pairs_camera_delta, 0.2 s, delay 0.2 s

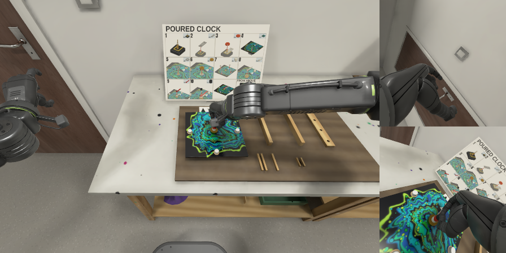R 86 -8 554, 0 64 77, -35 -72 60, 0, tips 14 34 89, 16 42 90, 6 38 53, -9 36 47, -19 35 43. L -405 -108 459, -28 -23 93, 20 94 28, 45, tips 13 0 102, 13 -79 103, 5 -37 62, -8 -34 55, -18 -33 51. Base. Head 0 50. Camera 499, 0 -64 -77

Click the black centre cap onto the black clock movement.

R: position x=+0 y=+0 z=+2 grip=+1 thumb thumb_x=+2 thumb_y=+10 thumb_z=-4 index index_x=+2 index_y=-9 index_z=-5 middle middle_x=+0 middle_y=+0 middle_z=+0 ring ring_x=+0 ring_y=+0 ring_z=+0 little little_x=+0 little_y=+0 little_z=+0 | L: position x=+0 y=-1 z=+3 rotation rx=-0.1 ry=-0.1 rz=+0.1 grip=-1 thumb thumb_x=+1 thumb_y=-1 thumb_z=+0 index index_x=+0 index_y=+0 index_z=+0 middle middle_x=+0 middle_y=+0 middle_z=+1 ring ring_x=+0 ring_y=+0 ring_z=+0 little little_x=+0 little_y=+0 little_z=+0 | base forward=+0 left=+0 turn_left=+0.0 | head pan=+0.0 tilt=-0.1
